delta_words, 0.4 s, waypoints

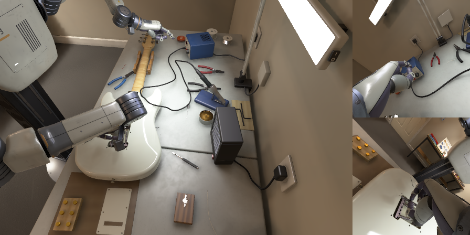R -229 610 377, 0 99 16, -100 -1 8, 0, tips 18 35 106, 19 53 107, 6 45 64, -10 41 57, -22 41 52. L -79 578 938, 36 93 9, -90 37 -22, 0, tips 33 -78 94, 29 -110 121, 5 -40 64, -10 -37 59, -22 -37 54. Base. Camera 716, 0 79 61, 100 0 0

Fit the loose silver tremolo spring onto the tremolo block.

R right 11 down 21 away 46 tipaway 2 cw 1t500503499i500497498m500500500r500500500l501500500 L right 0t500500500i500500500m500500500r500500500l500500500 B500500500
